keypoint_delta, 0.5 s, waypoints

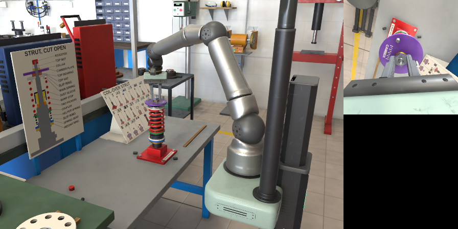R -81 439 1477, 0 100 0, -100 0 -1, 26. Base. Camera 1483, 0 34 94, 100 1 0

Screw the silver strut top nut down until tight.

R500500501467500483533500515 B500500500
